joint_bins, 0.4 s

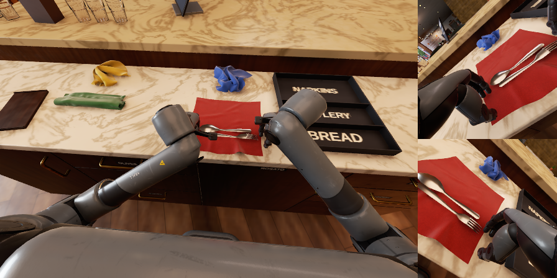R joints 12 35 -28 132 22 -102 46, 465 -163 29, -20 0 -98, 98 1 -20, 36, tips 17 20 123, 26 73 125, 6 73 124, -15 74 121. L joints 14 31 -44 135 2 -99 56, 448 88 35, 0 0 -100, -100 -1 0, 37, tips 17 -20 123, 26 -73 125, 6 -74 125, -15 -74 121. Torso joints 687. Base. Head 5 56. Camera 121 6 510, 56 5 -83, 8 -100 0

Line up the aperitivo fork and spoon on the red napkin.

129 127 127 127 128 128 128 98 128 128 128 128 128 128 128 128 128 128 128 128 128 128 128 128 128 128 128 98 128 128 128 128 128 128 128 128 128 128 128 128 128 128 128 128 128 128
